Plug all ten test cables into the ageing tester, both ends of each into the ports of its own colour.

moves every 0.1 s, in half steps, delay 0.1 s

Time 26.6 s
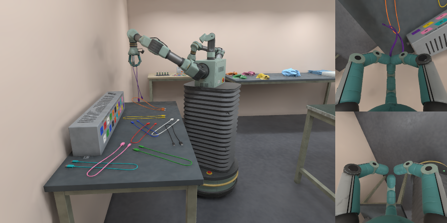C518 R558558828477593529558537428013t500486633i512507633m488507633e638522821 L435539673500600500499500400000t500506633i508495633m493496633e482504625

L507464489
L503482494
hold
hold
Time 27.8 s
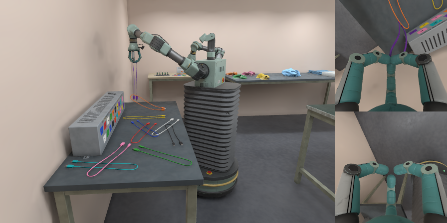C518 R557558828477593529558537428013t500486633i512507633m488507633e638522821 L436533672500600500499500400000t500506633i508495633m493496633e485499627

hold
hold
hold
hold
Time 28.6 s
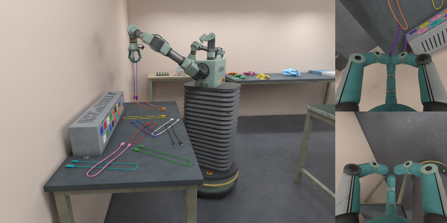C518 R557558828477593529558537428013t500486633i512507633m488507633e638522821 L436533672500600500499500400000t500506633i508495633m493496633e485499627

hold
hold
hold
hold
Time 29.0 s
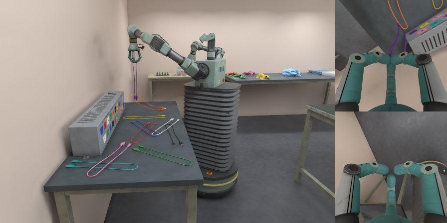C518 R557558828477593529558537428013t500486633i512507633m488507633e638522821 L436533672500600500499500400000t500506633i508495633m493496633e485499627

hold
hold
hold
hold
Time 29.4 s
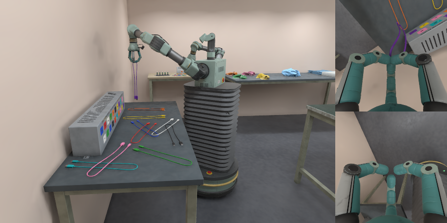C518 R557558828477593529558537428013t500486633i512507633m488507633e638522821 L436533672500600500499500400000t500506633i508495633m493496633e485499627

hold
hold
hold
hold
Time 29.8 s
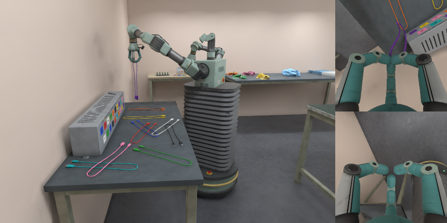C518 R557558828477593529558537428013t500486633i512507633m488507633e638522821 L436533672500600500499500400000t500506633i508495633m493496633e485499627

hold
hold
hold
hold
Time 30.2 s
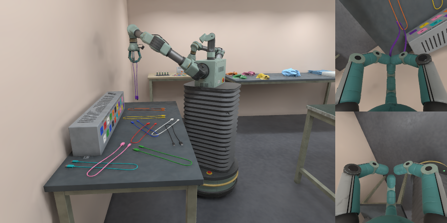C518 R557558828477593529558537428013t500486633i512507633m488507633e638522821 L436533672500600500499500400000t500506633i508495633m493496633e485499627

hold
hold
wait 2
L501500504500516500500
L499504510500530500500
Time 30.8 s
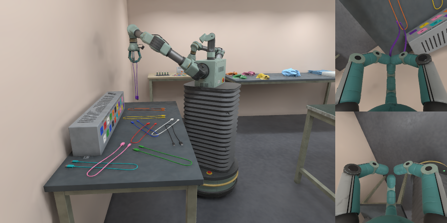C518 R557558828477593529558537428013t500486633i512507633m488507633e638522821 L436533672500600500498500400000t500506633i508495633m493496633e485499627

L499508518500540500500
L497510523500544500500
L498512527500544500500
L496512529500544500500
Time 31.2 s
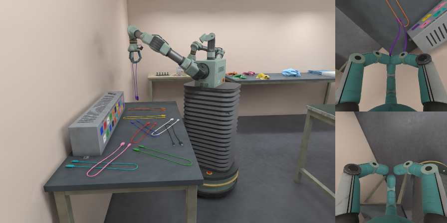C518 R557558828477593529558537428013t500486633i512507633m488507633e638522821 L435535675500600500479500402000t500506633i508495633m493496633e484499629

L496514529500544502500
L494514529502544502500
L492514527502544500500
L488514528500544500500
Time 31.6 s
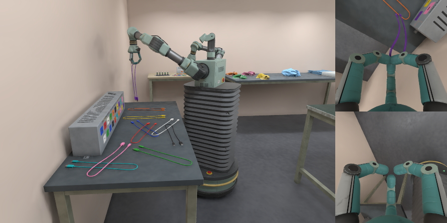C518 R557558828477593529558537428013t500486633i512507633m488507633e638522821 L434537680500600500454500411000t500506633i508495633m493496633e483500633

L483514525500544500500
L481516521500544502500
L478514513500544500500
L474510504500544502500
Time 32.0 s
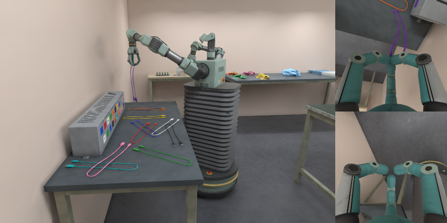C518 R557558828477593529558537428013t500486633i512507633m488507633e638522821 L431541685500600500430500429000t500506633i508495633m493496633e481502640

L475506495500544500500
L477502491500544502500
L480500489500544500500
L484500488500542502500
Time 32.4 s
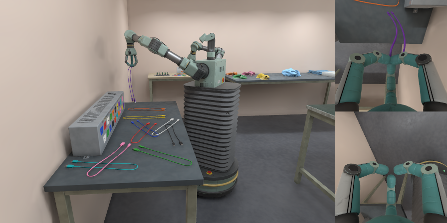C518 R557558828477593529558537428013t500486633i512507633m488507633e638522821 L426542685500600500414500449000t500506633i508495633m493496633e480503644

L491500491500530500500
hold
hold
hold
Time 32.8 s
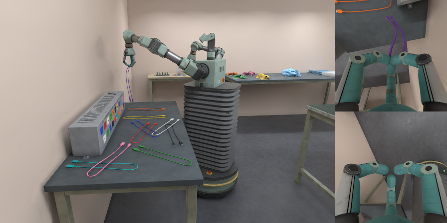C518 R557558828477593529558537428013t500486633i512507633m488507633e638522821 L424542684500600500407500464000t500506633i508495633m493496633e480503645

hold
hold
hold
hold
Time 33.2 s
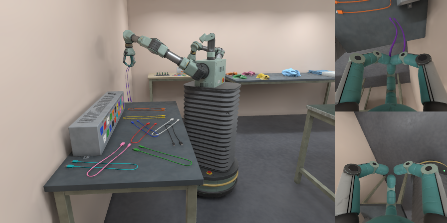C518 R558558828477593529558537428013t500486633i512507633m488507633e638522821 L424542684500600500407500464000t500506633i508495633m493496633e480503645

hold
hold
hold
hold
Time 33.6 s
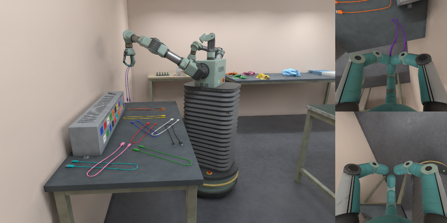C518 R558558828477593529558537428013t500486633i512507633m488507633e638522821 L424542684500600500407500464000t500506633i508495633m493496633e480503645

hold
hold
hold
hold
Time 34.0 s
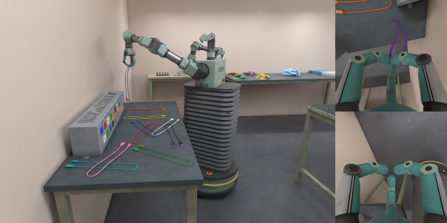C518 R557558828477593529558537428013t500486633i512507633m488507633e638522821 L424542684500600500407500464000t500506633i508495633m493496633e480503645

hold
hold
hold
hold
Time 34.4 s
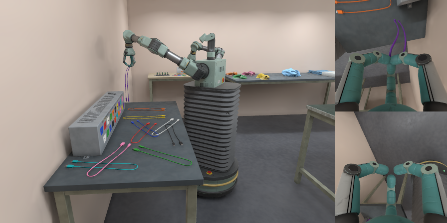C518 R557558828477593529558537428013t500486633i512507633m488507633e638522821 L424542684500600500407500464000t500506633i508495633m493496633e480503645

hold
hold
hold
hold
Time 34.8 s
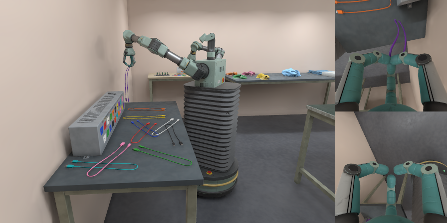C518 R557558828477593529558537428013t500486633i512507633m488507633e638522821 L424542684500600500407500464000t500506633i508495633m493496633e480503645

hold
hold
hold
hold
L526516500
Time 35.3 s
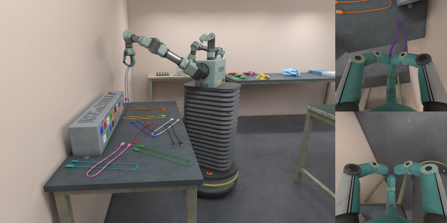C518 R557558828477593529558537428013t500486633i512507633m488507633e638522821 L424542684500600500407500464000t500506633i508495633m493496633e480503645

L551534505
L578552509
L592558511
L599562515
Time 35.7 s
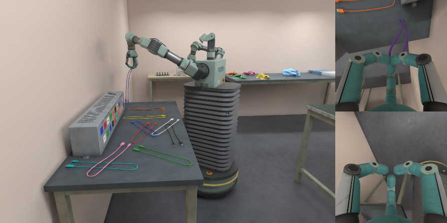C518 R557558828477593529558537428013t500486633i512507633m488507633e638522821 L431547685500600500407500464000t500506633i508495633m493496633e480504636

L599566517
L599568517
L597570517
L597570517
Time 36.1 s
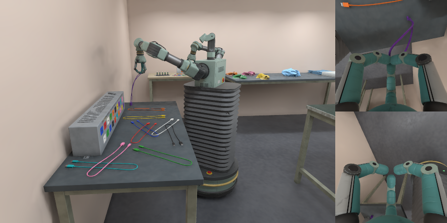C518 R558558828477593529558537428013t500486633i512507633m488507633e638522821 L447559688499600500407499464000t500506633i508495633m493496633e478510625

L593572517
L592574520
L590576520
L586580522
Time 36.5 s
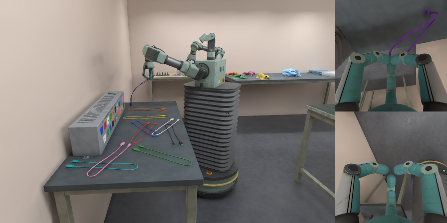C518 R558558828477593529558537428013t500486633i512507633m488507633e638522821 L463571691499600500407499464000t500506633i508495633m493496633e476517622

L584580523e481538523
L582584523e480538531
L580584523
L580586523
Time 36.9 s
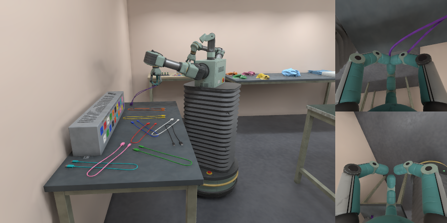C518 R558558828477593529558537428013t500486633i512507633m488507633e638522821 L479587696500600500407499464000t500506633i508495633m493496633e472525627

L578584524
L580584523
L580584523
L580586523
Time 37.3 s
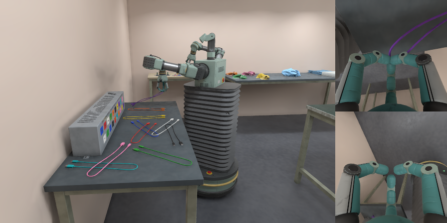C518 R558558828477593529558537428013t500486633i512507633m488507633e638522821 L493602700500600500407500464000t500506633i508495633m493496633e468534637

L578584524
L573578520
L565568519
L553552515
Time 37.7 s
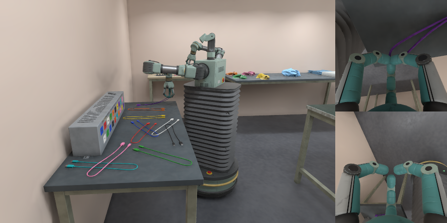C518 R558558828477593529558537428013t500486633i512507633m488507633e638522821 L504615704500600500407500464000t500506633i508495633m493496633e467542646

L540538511i476514475
L523522505t500488488i482511482m518511481
Lt500501496i495503494m505503493
Lt500510500i506497499m494496499
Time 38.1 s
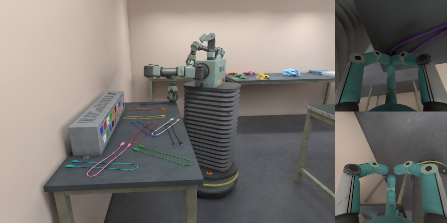C518 R558558828477593529558537428013t500486633i512507633m488507633e638522821 L512623706500600500407500464000t500506633i508495633m493496633e467549655

Lt500511500i507495500m492495500
Lt500510501i508494502m492493501
Lt500504500i504497501m495497501
Lm499499500
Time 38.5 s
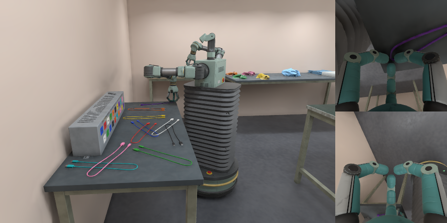C518 R558558828477593529558537428013t500486633i512507633m488507633e638522821 L512624707500600500407500464018t500518632i514492632m485491632e467549655

Lt500499500
hold
L502496498
L502490498
L502482498t500497500i498501500m502501500
L502468498t500495498i494503497m506503497e500472498
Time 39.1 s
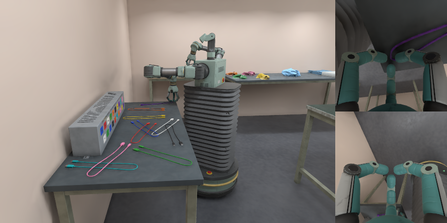C518 R558558828477593529558537428013t500486633i512507633m488507633e638522821 L512623707500600500407500464019t500517632i515491632m485491632e467549655

L500458498t500498500i498501500m502501500
L500452498t500495497i493504495m508505495
L500452498t500501501i501500501m499500501
L502440498i502499502m498499502
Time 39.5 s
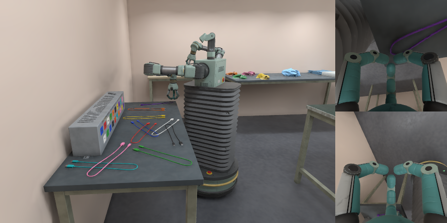C518 R558558828477593529558537428013t500486633i512507633m488507633e638522821 L512616707500600500407500464007t500512631i510494630m491494630e467543654

L501430496
L501444496i502499502
L501468496
hold
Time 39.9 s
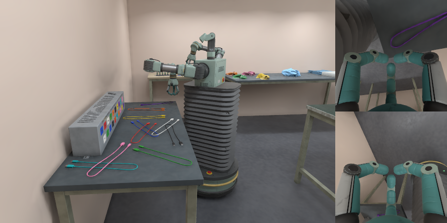C518 R558558828477593529558537428013t500486633i512507633m488507633e638522821 L512607707500600500407500464013t500514632i512493632m488493632e468537653

hold
hold
hold
hold
L479496493499500504500
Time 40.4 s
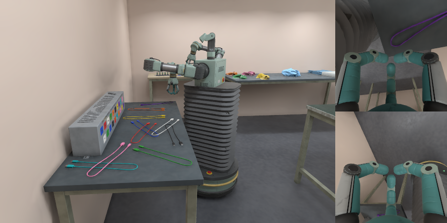C518 R558558828477593529558537428013t500486633i512507633m488507633e638522821 L512606706500600500407500464013t500515632i513493633m487493633e468536653

L455494484497502508500
L426492474494502515500
L407492467493502519500
L392490461493502523500
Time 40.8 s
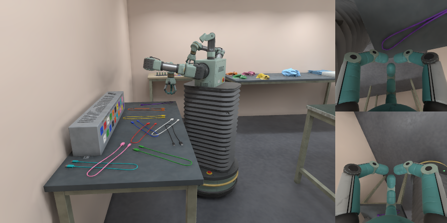C518 R558558828477593529558537428013t500486633i512507633m488507633e638522821 L502605703493600497407493465013t500515632i513493633m487493633e468533647

L383490460491504525500
L381488458491504525500
L379488458491504525500e514466454
L379488456491502525500e512476454
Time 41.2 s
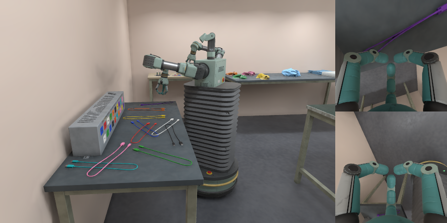C518 R558558828476593529558537428013t500486633i512507633m488507633e638522821 L481604697479597493408478468013t500515632i513493633m487493633e470528637

L379490456491502525500e510482458
L381498458491504525500e507492467
L387512459491504525500
L409536468491504525500
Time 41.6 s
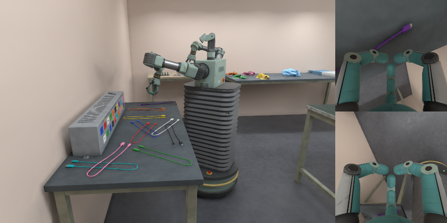C518 R558558828476593529558537428013t500486633i512507633m488507633e638522821 L462603690467594489411465471013t500515632i513493633m487493633e471526631

L434554475493502523500
L466562487495502519500
L485556494498502514500
L498536498499502508500
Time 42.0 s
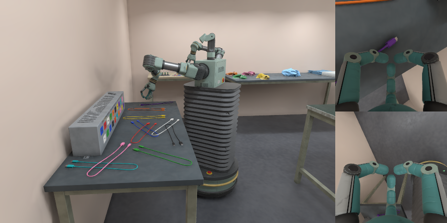C518 R557558828477593529558537428013t500486633i512507633m488507633e638522821 L451612687455588486416453474013t500515632i513493633m487493633e470530631

hold
hold
hold
hold
L494500489500498500500
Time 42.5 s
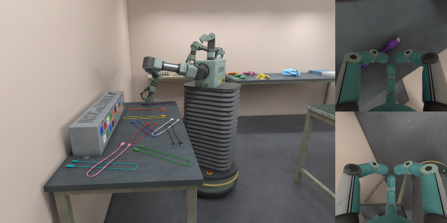C518 R558558828477593529558537428013t500486633i512507633m488507633e638522821 L450615687453587486417451474013t500515632i513493633m487493633e469532632

L485502480500496500500
L480504472500494500500
L480504472
L487510482500496500500
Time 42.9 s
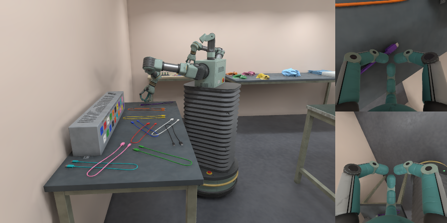C518 R558558828477593529558537428013t500486633i512507633m488507633e638522821 L448616684453587485417451472013t500515632i513493633m487493633e469533630

L495516491
L499522496
L502522498
L502522498
